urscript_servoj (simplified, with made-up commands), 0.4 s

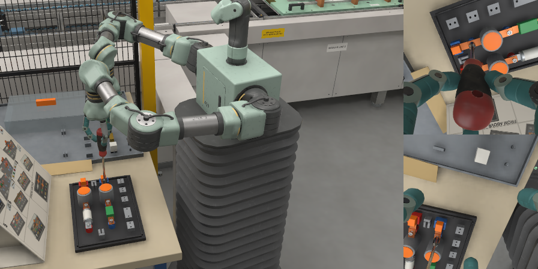R joints 105 56 -95 125 -115 111 58, 397 -255 1080, 0 0 -100, -91 42 0, 103, tips 0 -60 146, 52 30 147, -51 30 147. L joints 92 0 -77 82 -137 131 128, 472 -80 1099, 0 1 -100, -4 100 1, 25, tips 0 24 146, 17 -10 147, -15 -9 146. Torso joints 425. Base. Camera 777 1275 2027, -37 -75 -56, -90 43 3
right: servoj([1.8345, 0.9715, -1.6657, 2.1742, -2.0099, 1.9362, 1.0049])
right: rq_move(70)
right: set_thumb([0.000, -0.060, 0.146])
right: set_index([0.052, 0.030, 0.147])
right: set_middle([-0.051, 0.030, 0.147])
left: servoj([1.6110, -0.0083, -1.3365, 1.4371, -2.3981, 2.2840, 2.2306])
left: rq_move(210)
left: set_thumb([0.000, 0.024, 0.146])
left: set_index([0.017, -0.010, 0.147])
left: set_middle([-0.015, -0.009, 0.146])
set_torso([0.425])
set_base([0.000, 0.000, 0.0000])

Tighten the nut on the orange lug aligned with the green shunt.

right: servoj([1.8317, 0.9721, -1.6667, 2.1747, -2.0118, 1.9335, 1.0063])
right: rq_move(69)
right: set_middle([-0.052, 0.030, 0.147])
left: servoj([1.6928, 0.0144, -1.4690, 1.4347, -2.1765, 2.0839, 1.2121])
left: rq_move(237)
left: set_thumb([0.001, 0.000, 0.134])
left: set_index([-0.011, 0.009, 0.126])
left: set_middle([0.008, 0.007, 0.129])
set_torso([0.427])
set_base([0.000, 0.000, 0.0001])
